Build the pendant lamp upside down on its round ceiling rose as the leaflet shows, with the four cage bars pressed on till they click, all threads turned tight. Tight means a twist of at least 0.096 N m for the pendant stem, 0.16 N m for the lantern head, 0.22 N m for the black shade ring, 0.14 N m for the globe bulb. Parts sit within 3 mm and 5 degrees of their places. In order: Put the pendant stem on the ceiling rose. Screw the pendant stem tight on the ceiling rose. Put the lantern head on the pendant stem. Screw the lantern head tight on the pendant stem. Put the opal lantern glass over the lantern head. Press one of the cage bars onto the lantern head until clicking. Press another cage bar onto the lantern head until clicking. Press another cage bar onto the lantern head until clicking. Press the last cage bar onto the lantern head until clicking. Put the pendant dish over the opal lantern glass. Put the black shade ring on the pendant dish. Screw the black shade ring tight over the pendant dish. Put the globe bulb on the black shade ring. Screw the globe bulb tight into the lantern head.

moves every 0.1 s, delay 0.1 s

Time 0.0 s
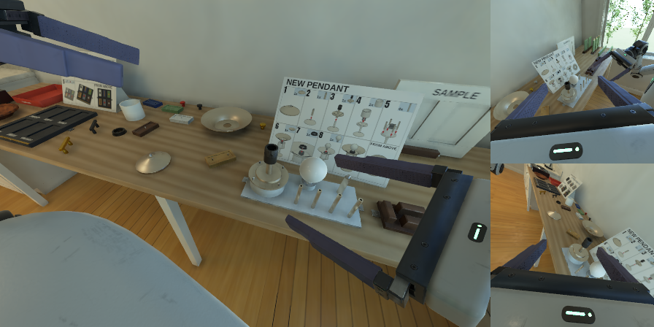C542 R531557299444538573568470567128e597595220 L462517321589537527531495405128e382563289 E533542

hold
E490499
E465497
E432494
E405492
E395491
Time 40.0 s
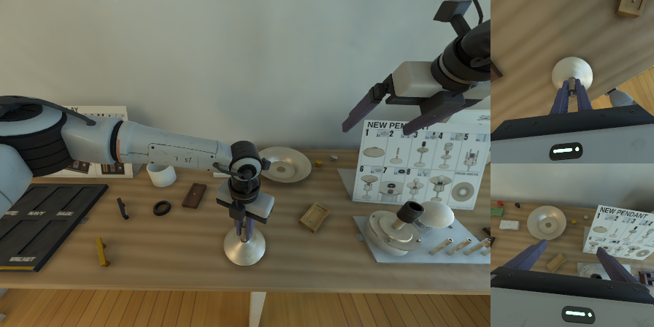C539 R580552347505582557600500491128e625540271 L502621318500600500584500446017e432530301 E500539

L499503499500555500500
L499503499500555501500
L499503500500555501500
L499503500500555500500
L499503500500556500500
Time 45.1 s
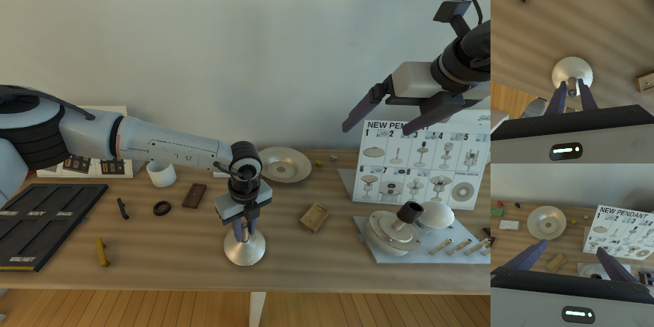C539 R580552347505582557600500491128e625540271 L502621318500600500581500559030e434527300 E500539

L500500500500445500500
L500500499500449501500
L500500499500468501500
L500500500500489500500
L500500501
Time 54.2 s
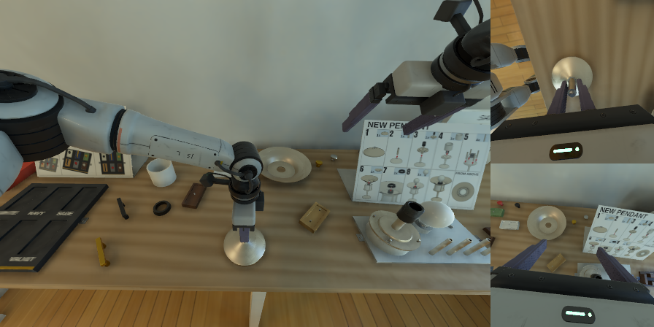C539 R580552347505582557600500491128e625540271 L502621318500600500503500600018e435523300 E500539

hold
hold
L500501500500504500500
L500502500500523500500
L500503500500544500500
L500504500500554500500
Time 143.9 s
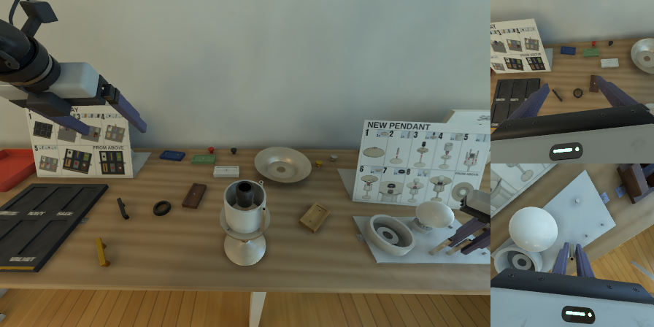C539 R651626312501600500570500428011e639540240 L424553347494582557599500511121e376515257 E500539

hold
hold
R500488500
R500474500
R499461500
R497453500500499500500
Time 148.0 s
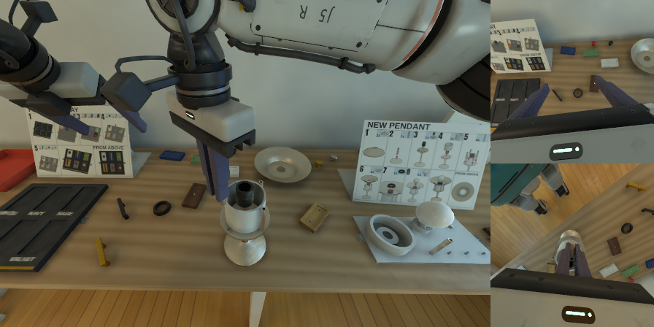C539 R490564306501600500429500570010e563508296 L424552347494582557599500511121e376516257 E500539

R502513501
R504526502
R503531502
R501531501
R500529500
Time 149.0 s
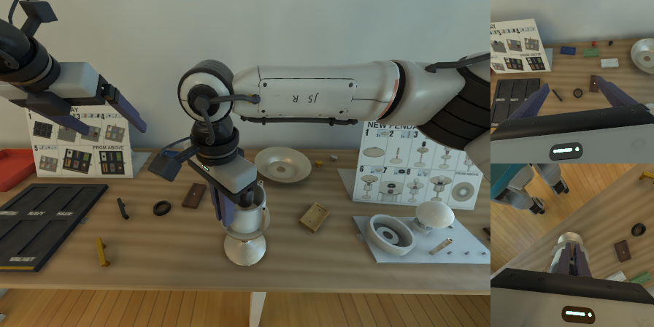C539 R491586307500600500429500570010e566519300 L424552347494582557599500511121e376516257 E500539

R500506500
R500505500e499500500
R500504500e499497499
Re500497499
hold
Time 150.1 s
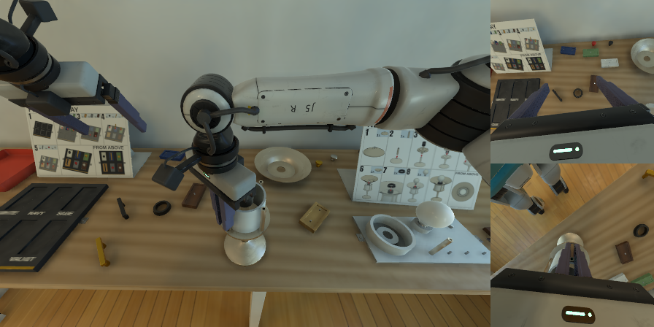C539 R491589307500600500429500570010e566519300 L424552347494582557599500511121e376515257 E500539

R501513501
hold
R501511500
R501505500
R501499500
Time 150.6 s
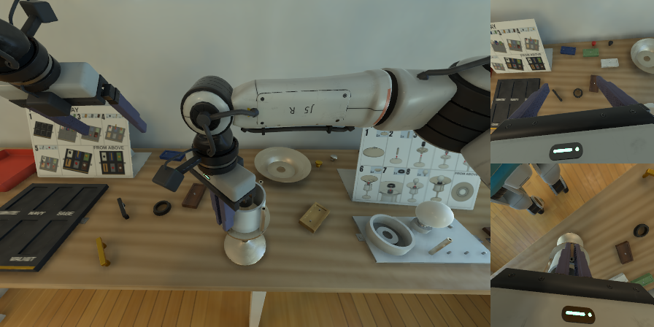C539 R491590307500600500429500570010e566520300 L424552347494582557599500511121e376516257 E500539

R501497500
hold
hold
hold
R500499501
R500500500501500500520
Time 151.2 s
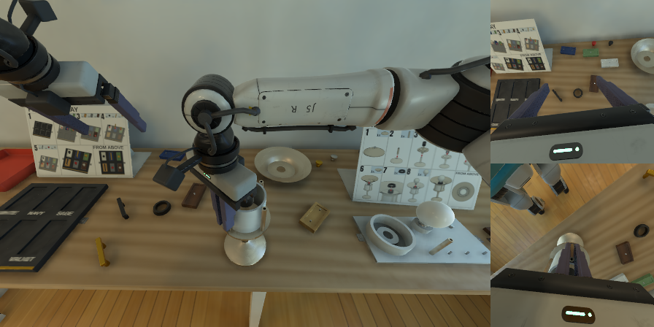C539 R491590307500600500429500570010e566520300 L424552347494582557599500511121e376515257 E500539

hold
R500500501
hold
hold
hold
R500497499
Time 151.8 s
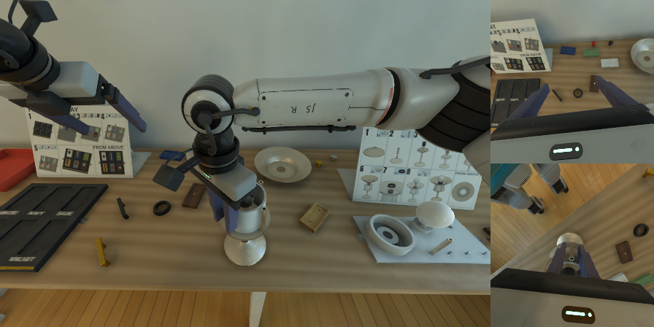C539 R491590307500600500429499570030e566520300 L424552347494582557599500511121e376515257 E500539

R499481499
R498464498
R498455497
R499452498499502499500
R500451499499511499500
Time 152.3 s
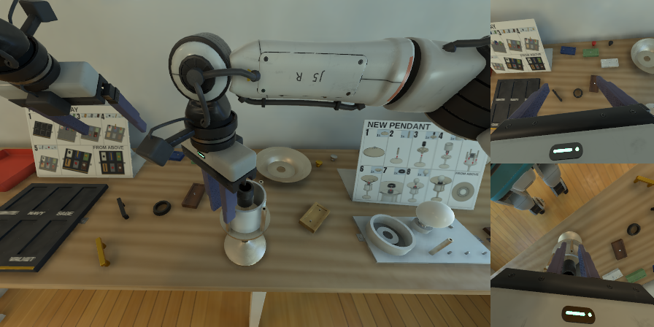C539 R491576306500600501429499570030e566513298 L424552347494582557599500511121e376515257 E500539

R504453500500520500500
R517469500500527500500
R533489501500531500500
R544504502500531500500e543496492
R550512503500529500500e548500490
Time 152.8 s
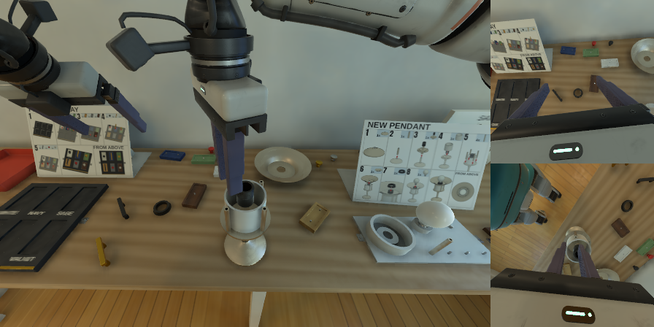C539 R498557306500600500461500592030e571504293 L424552347494582557599500511121e376515257 E500539

R552515502500528500500e549505488
R552516502499528500500e548507485
R552516502499529500500
R553517502500529499500
R553517502500529499500
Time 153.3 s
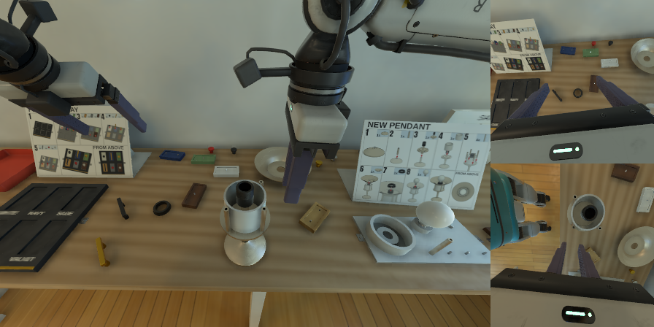C539 R529566308499600500521500598030e603508283 L424552347494582557599500510121e376516257 E500539

R553516502499528499500
R553516502499528500500
R553516502500528500500
R553517502500529499500e531515469
R552517502500529499500e527515469
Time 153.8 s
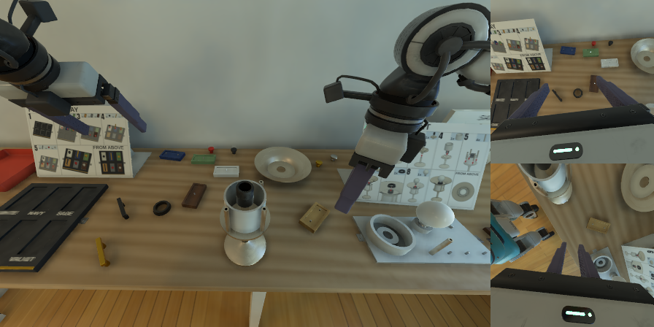C539 R555574309499600500565501576030e620515271 L424552347494582557599500510121e376516257 E500539

R552516502500528499500e524517469
R553516502500528499500
R553516502500528499500
R553516502500528499500
R553516502500529499500
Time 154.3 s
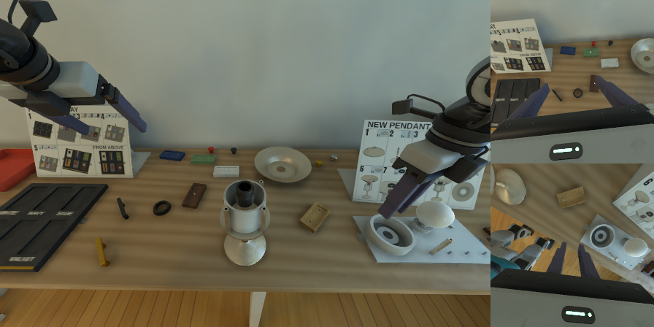C539 R587584310499600500597500526030e635528250 L424552347494582557599500510121e376515257 E500539

R553516502500529499500
R552517502500528499500
R552517502500528500500
R553516502500529500500
R553516502500529499500
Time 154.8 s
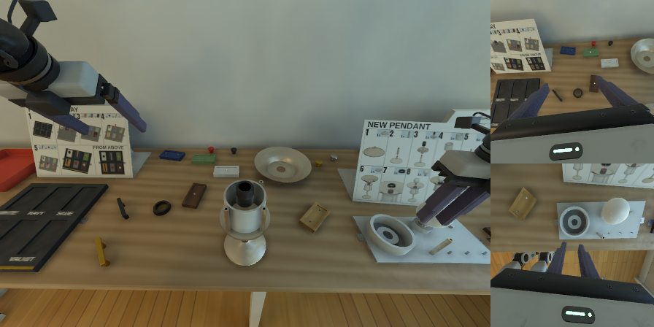C539 R613593311499600500597501477030e639534241 L424552347494582557599500511121e376515257 E500539

R550517502500528499500
R545519503500526499500
R530524502501517499500
R515527501
R505518501500501499500
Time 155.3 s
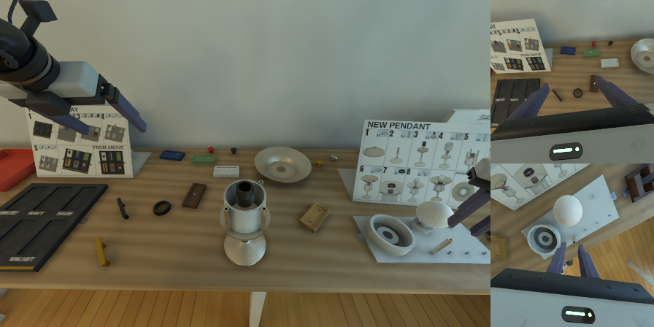C539 R638605312499600500575501434030e640538237 L424552347494582557599500511121e376515257 E500539

R501506501500500499500
hold
hold
R499513500
R498527500
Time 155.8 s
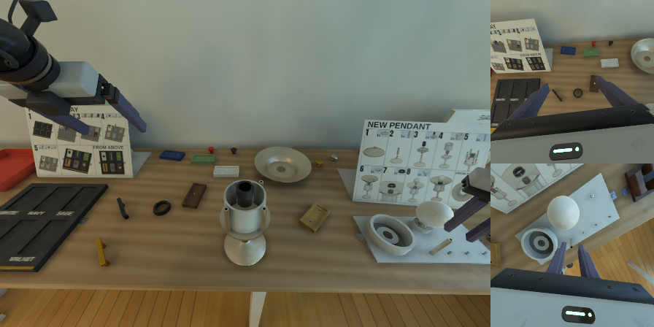C539 R639608312500600500575500434030e640538237 L424552347494582557599500511121e376515257 E500539

R499533500
R500530500e499499504
R500524500
R499518500
R500510500
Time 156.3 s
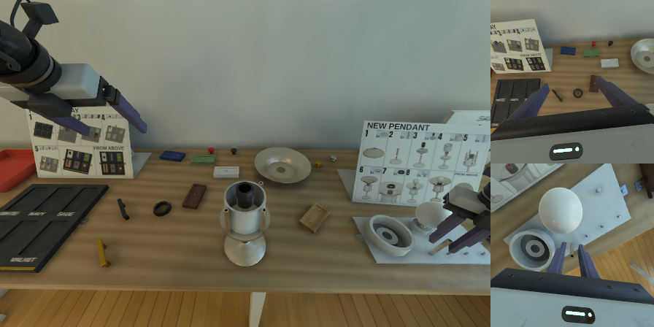C539 R639624312500600500575500434030e639540239 L424553347494582557599500511121e376516257 E500539

hold
hold
R500500500500500500470
R500500500
hold
hold
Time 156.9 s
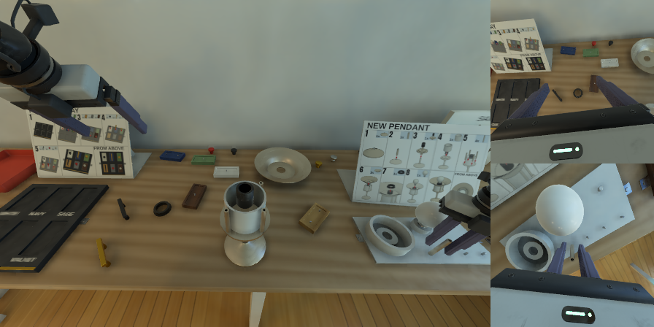C539 R639626312500600500575500434022e639540240 L424553347494582557599500511121e376516257 E500539

hold
hold
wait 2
R499488500
R499475500
R499461500
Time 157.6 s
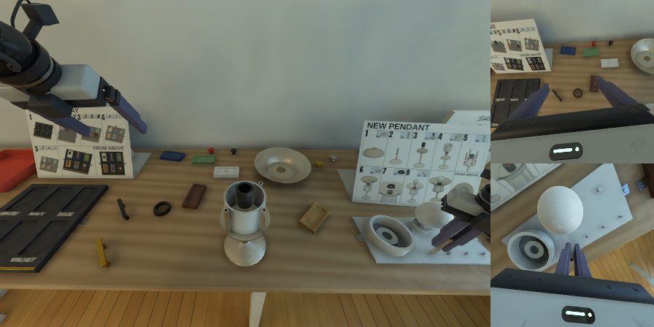C539 R639623312500600500575500434010e639540239 L424553347494582557599500511121e376516257 E500539

R498453500500499500500
R488456501500496500500
R475463503499493500500
R462471505499490500500
R453477506499488500500
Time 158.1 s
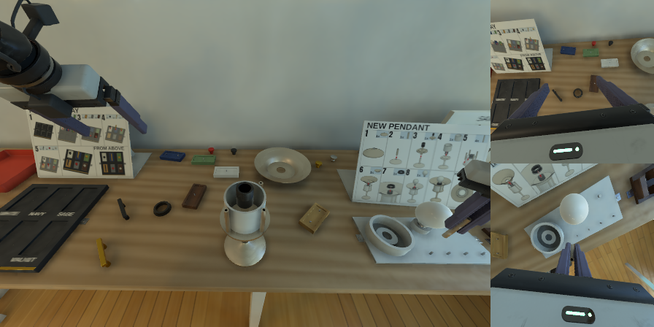C539 R631601313501600501580500440010e639538237 L424553347494582557599500511121e376516257 E500539

R450479505500487501500
R450480506500486501500e495489518
R450480506500486501500e492485524
R449479506499486500500
R449480506499487500500
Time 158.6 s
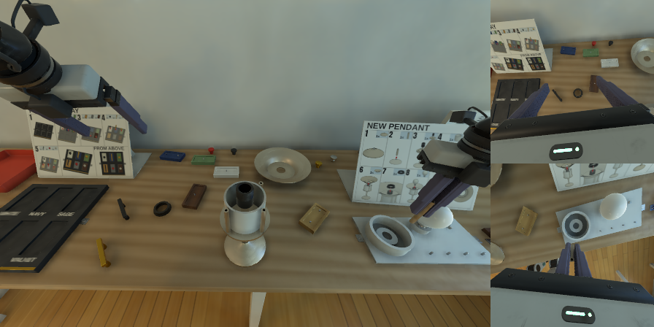C539 R604589316501600500593500462010e637532247 L424553347494582557599500511121e376516257 E500539

R450480506500487501500
R450479506500486501500
R449479506500486501500e480482530
R449480506500486501500e477479529
R450480506500486501500
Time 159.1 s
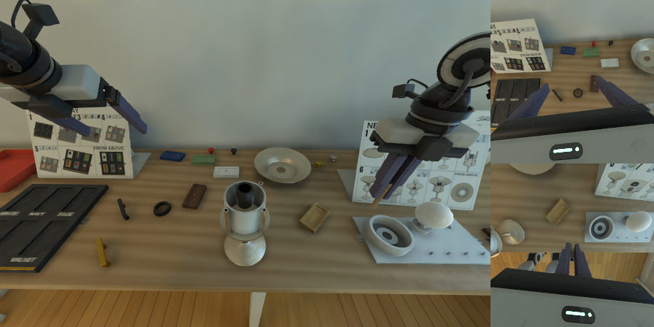C539 R576578319501600500599499488010e628524264 L424553347494582557599500511121e376516257 E500539

R450479506500487501500
R450479506500487500500
R450480506500486500500
R450480506500486501500
R450479506501487501500
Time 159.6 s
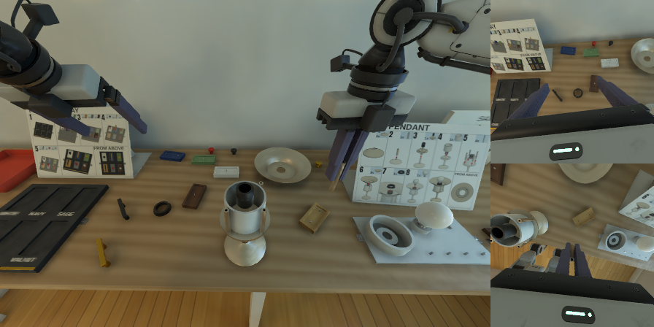C539 R546566323501600500599500517010e607512283 L424553347494582557599500511121e376516257 E500539

R450479506501487501500
R450479506500486500500e456484516
R450480506500486500500
R449480506501487501500
R450480506501487501500
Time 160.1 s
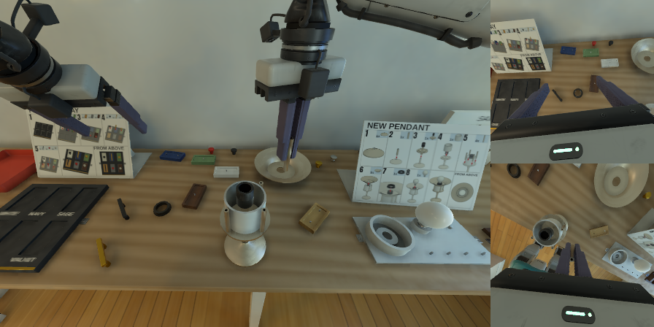C539 R521555326501600500592500539010e587506290 L424553347494582557599500511121e376516257 E500539

R451480506501486500500
R452483506501486500500
R456490505501487501500
R463500504500487501500
R476518504500487500500
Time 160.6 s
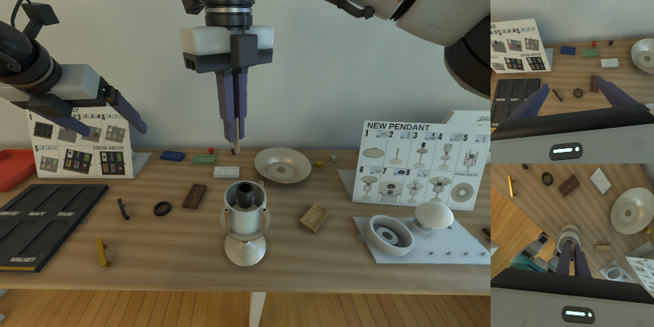C539 R495547328500600500579500561010e559502293 L424553347494582557599500511121e376516257 E500539

R488534503501489500500
R497538501501493501500
R501534500
R500520500
hold
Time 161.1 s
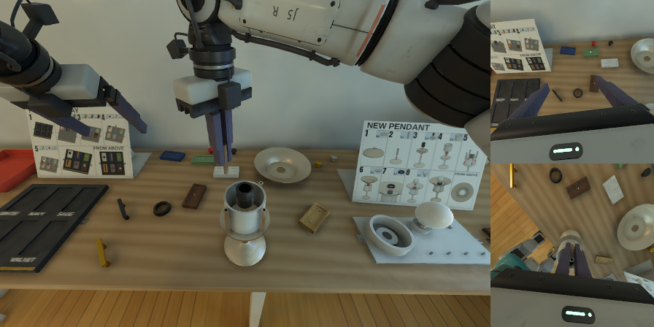C539 R490564329500600500570500572010e556510296 L424553347494582557599500511121e376516257 E500539

R500500500
hold
R501502500
R501513500
R502526499
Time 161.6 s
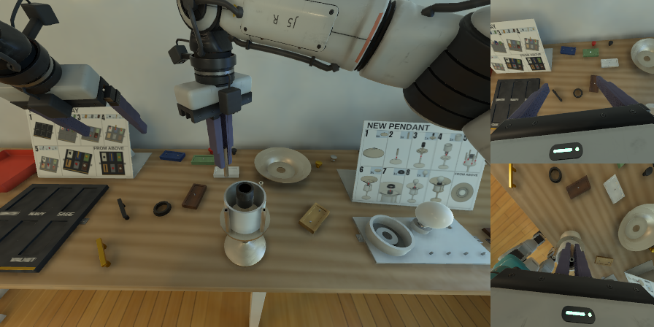C539 R490566329500600501570500571010e557511297 L424553347494582557599500511121e376516257 E500539

R502532499
R502532500
R501529500
R500526499499499500500
R500519499
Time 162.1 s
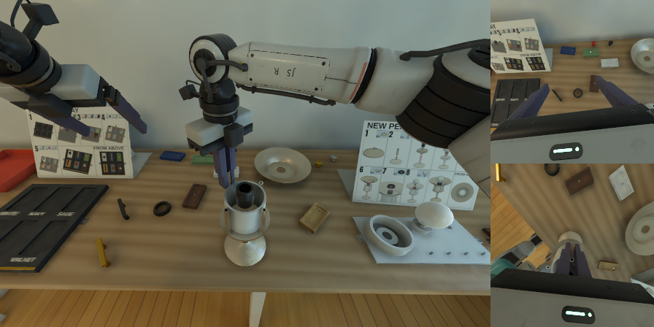C539 R491582329500600500570500571010e560518299 L424553347494582557599500511121e376516257 E500539

R500514500500500500500
R500509500
R500507500
R500506500
R500505500
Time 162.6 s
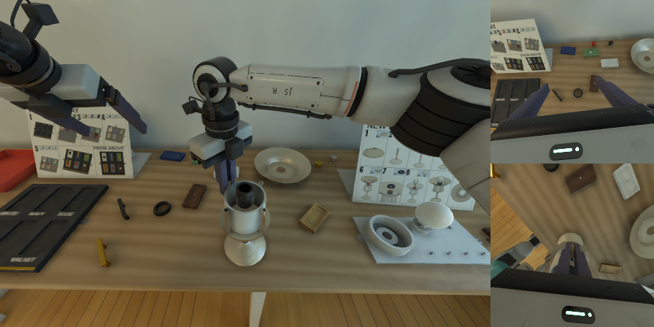C539 R491588329500600500570500572010e560521300 L424553347494582557599500511121e376516257 E500539

R500503500
hold
hold
R500502500
R500504500
R500505500
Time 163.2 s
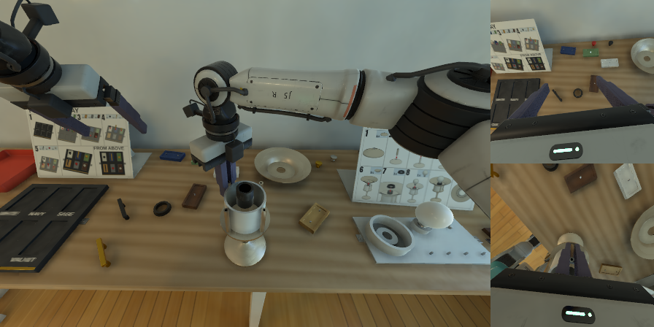C539 R491589329500600500570500572010e561522301 L424553347494582557599500511121e376516257 E500539

R500506500
R500509500
R501512500
R501512500
R501511499
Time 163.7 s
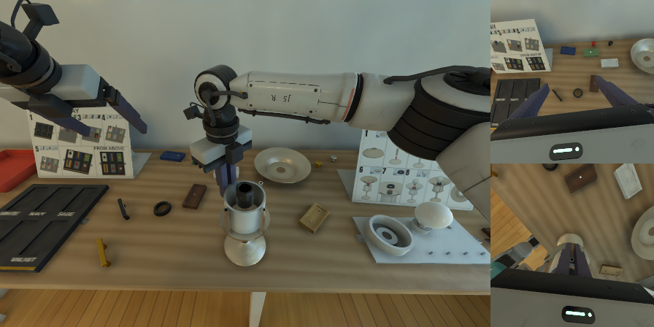C539 R491591329500600500570500572010e560523301 L424553347494582557599500511121e376516257 E500539

R501505499
R501499499
R501497499
hold
hold
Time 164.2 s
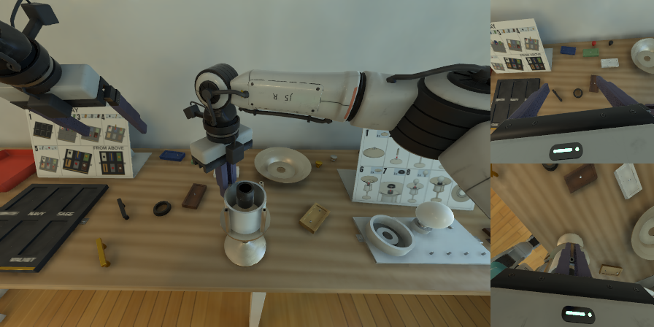C539 R491590329500600500570500572010e561523300 L424553347494582557599500511121e376516257 E500539

hold
R500499500
R500500500500500499520
hold
hold
hold
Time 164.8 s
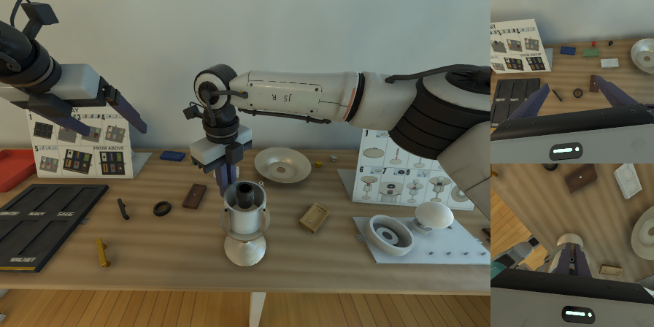C539 R491590329500600500570500572010e561523301 L424553347494582557599500511121e376516257 E500539

hold
hold
R500497500
R499481501
R498464501
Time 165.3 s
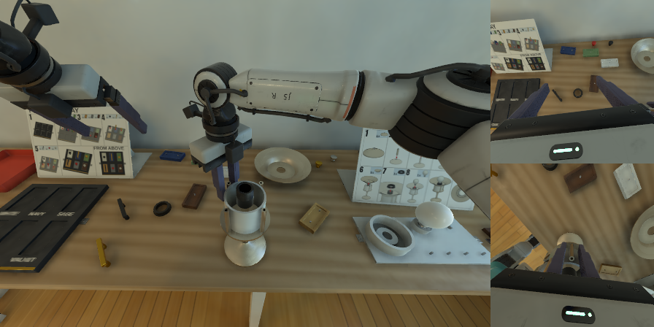C539 R491589329501600500570499572030e560522300 L424553347494582557599500511121e376516257 E500539

R498456501
R499454501500499500506e493476492
R499450502502496501500
R500450503505492502500
R506463506508488503500
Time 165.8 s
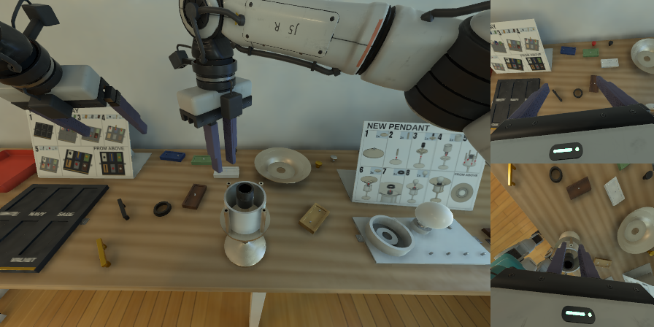C539 R490564330499600503566499575036e558511297 L424553347494582557599500511121e376516257 E500539

R514480510510485503500
R524500515511484502500
R530516519510484502500
R534527521510484501500
R537531522511484500500
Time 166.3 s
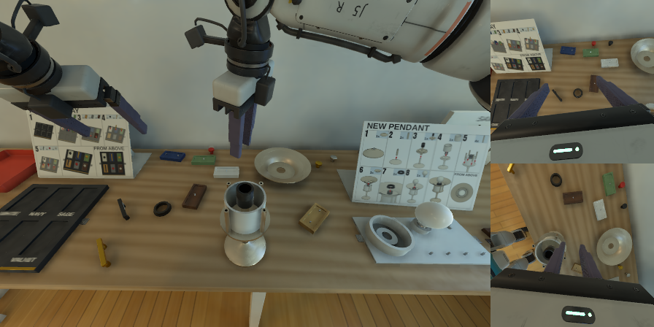C539 R501561337491598520543485589036e573509295 L424553347494582557599500510121e376516257 E500539

R537533522511485500500
R537533522511485500500
R537532522512485499500
R538532521512486498500
R537532521512486498500
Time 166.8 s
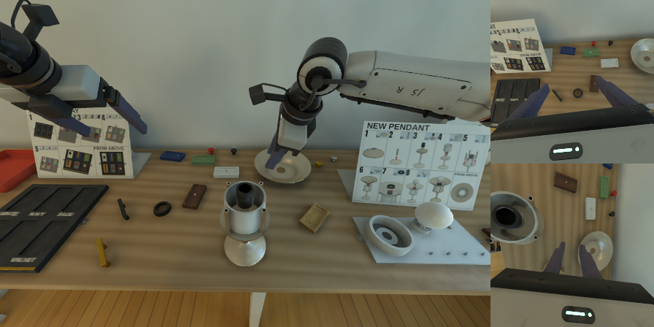C539 R522578350483591538516464592036e598521292 L424553347494582557599500510121e376516257 E500539

R537532522513486497500e535522480
R538531522513487497500e532519478
R537531521513487496500
R537531521513487496500
R537531522513488496500
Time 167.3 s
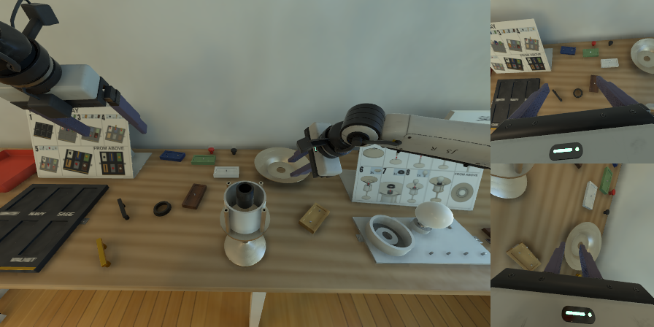C539 R542596361477581554489443581036e616533281 L424553347494582557599500511121e376516257 E500539

R536531521514489495500
R532531518513489495500
R522533512508493496500
R511531506
R503520502501500500500
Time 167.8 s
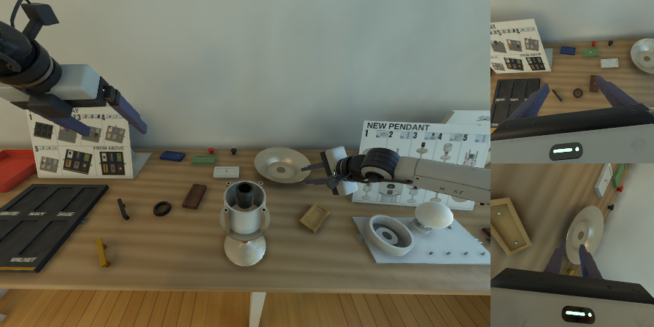C539 R558613370472571564471430565036e624544272 L424553347494582557599500511121e376516257 E500539

hold
hold
hold
R496510510
R492521519e484508518
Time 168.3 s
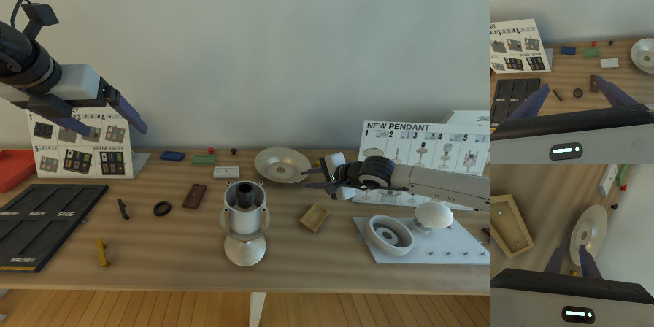C539 R558617371472571565472429565036e624546273 L424553347494582557599500511121e376516257 E500539

R490525522e480509521
R491523521e480510519
R493518517
R495513512
R497507506
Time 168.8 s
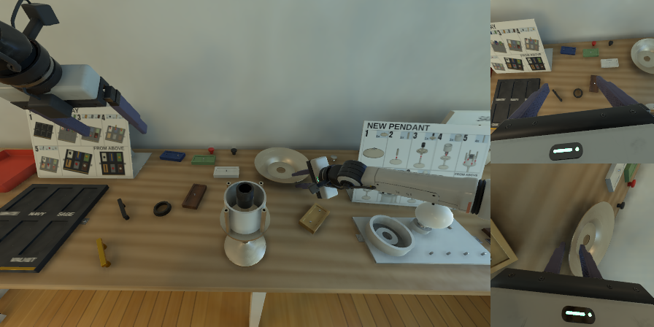C539 R554629382472571565472430565036e614551282 L424553347494582557599500511121e376516257 E500539

hold
hold
R500500500500500500464
hold
hold
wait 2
